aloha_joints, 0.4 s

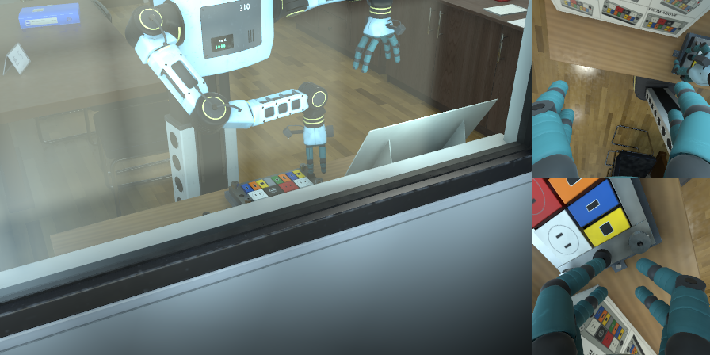R joints 43 -8 -84 79 -141 88 122, 320 141 67, 6 5 -100, -78 63 -1, 33, tips 19 -25 132, 19 24 131, -19 25 131, -19 -25 131. L joints 118 97 -103 132 -83 103 -54, 322 362 336, 0 0 -100, 0 -100 0, 112, tips 19 66 131, 19 -66 131, -19 -66 131, -19 66 131. Torso joints 786. Base. Camera 1537 -897 966, -71 49 -51, 59 81 -3
[2.052, 1.701, -1.792, 2.311, -1.440, 1.799, -0.939, 1.00, 0.019, 0.066, 0.131, 0.019, -0.066, 0.131, -0.019, -0.066, 0.131, -0.019, 0.066, 0.131, 0.746, -0.132, -1.467, 1.386, -2.465, 1.542, 2.135, 0.29, 0.019, -0.025, 0.132, 0.019, 0.024, 0.131, -0.019, 0.025, 0.131, -0.019, -0.025, 0.131, 0.786, 0.000, 0.000, 0.000]

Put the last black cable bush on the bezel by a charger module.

[2.053, 1.704, -1.791, 2.314, -1.440, 1.800, -0.939, 1.00, 0.019, 0.066, 0.131, 0.019, -0.066, 0.131, -0.019, -0.066, 0.131, -0.019, 0.066, 0.131, 0.777, -0.078, -1.420, 1.445, -2.427, 1.569, 2.106, 0.30, 0.019, -0.025, 0.131, 0.019, 0.025, 0.131, -0.019, 0.024, 0.131, -0.019, -0.025, 0.131, 0.787, 0.000, 0.000, 0.000]
